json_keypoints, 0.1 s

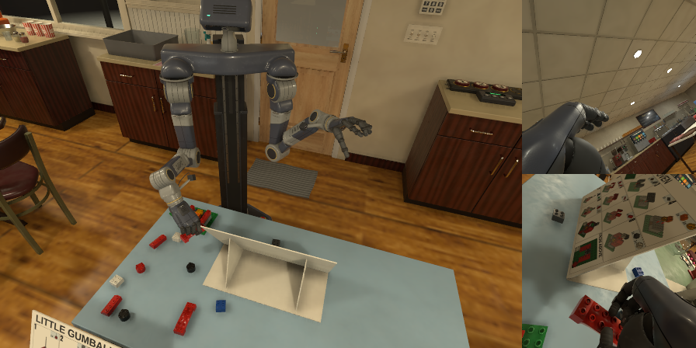R 484 -174 89, 0 0 -100, 76 65 0, 8, tips 18 31 106, 18 63 108, 7 45 64, -10 42 57, -21 41 52. L 472 392 445, 89 24 -38, -37 -10 -93, 96, tips 15 12 123, 21 -106 124, 4 -106 125, -13 -107 122, -28 -104 102. Base. Camera 1254 -26 955, -78 11 -61, 12 99 3
{"right": {"points": [484.3, -173.4, 208.5, 473.4, -182.5, 88.6, 494.3, -164.5, 88.5], "thumb": [17.6, 31.0, 106.4], "index": [17.7, 62.6, 108.0], "middle": [6.5, 44.5, 64.1], "ring": [-10.4, 42.3, 57.1], "little": [-21.5, 41.0, 51.9]}, "left": {"points": [364.5, 363.5, 490.8, 450.5, 386.8, 391.6, 493.0, 398.1, 498.9], "thumb": [15.0, 12.0, 123.1], "index": [21.1, -105.7, 124.2], "middle": [4.0, -106.2, 125.3], "ring": [-12.5, -106.9, 121.6], "little": [-28.2, -104.4, 102.2]}, "base": [0.0, 0.0, 0.000]}

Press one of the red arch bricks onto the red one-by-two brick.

{"right": {"points": [480.5, -175.2, 210.0, 473.0, -181.5, 90.0, 488.1, -168.5, 90.0], "thumb": [17.6, 34.2, 105.0], "index": [17.9, 59.0, 106.5], "middle": [6.5, 44.5, 64.5], "ring": [-10.5, 42.4, 57.4], "little": [-20.9, 41.0, 51.3]}, "left": {"points": [359.5, 361.3, 493.1, 445.9, 384.8, 394.3, 488.0, 395.8, 501.8]}, "base": [-26.4, -19.3, 0.048]}
